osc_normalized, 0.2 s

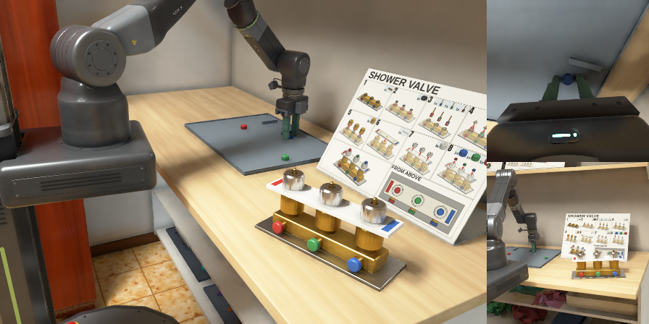R 649 208 823, 0 0 -100, 89 45 0, 34. Base. Camera 53 -951 1258, 33 86 -38, 94 -34 2

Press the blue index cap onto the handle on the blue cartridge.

[0.003, 0.001, -0.004, 0.000, 0.000, 0.000, 0.82, 0.000, 0.000, 0.000]
